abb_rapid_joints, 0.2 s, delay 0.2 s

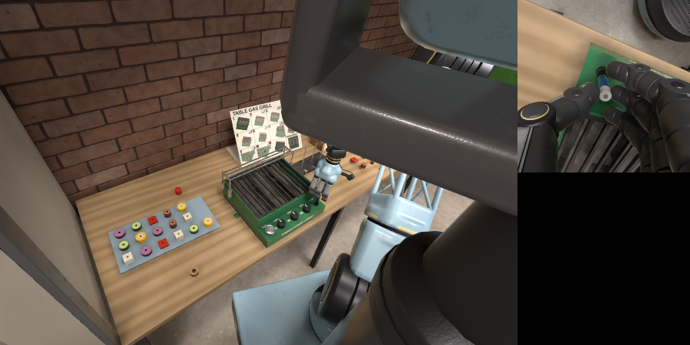R joints 43 42 21 113 -24 34 -137, 587 -249 126, -6 5 -100, -65 75 8, 10, tips 0 -16 176, 30 11 178, 0 17 179, -30 12 178. Torso joints 597. Base. Camera -72 294 947, 69 -26 -68, -27 -96 9
MoveAbsJ [43.0,42.1,21.4,112.8,-23.7,33.7,-136.7], vmax, fine, tool0;
g_MoveTo 9.9;
Set_thumb [0.0,-16.1,176.2];
Set_index [30.3,11.4,177.6];
Set_middle [0.0,17.1,179.2];
Set_ring [-30.3,11.6,177.6];
Set_torso [597.1];
Set_base [0.0,0.0,0.0];

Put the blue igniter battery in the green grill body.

MoveAbsJ [42.6,42.2,21.1,113.1,-24.1,33.0,-136.1], vmax, fine, tool0;
g_MoveTo 0.0;
Set_thumb [0.0,-12.7,174.9];
Set_index [30.3,12.4,177.6];
Set_middle [0.0,10.6,177.2];
Set_ring [-30.3,11.9,177.7];
Set_base [-0.1,0.0,0.0];
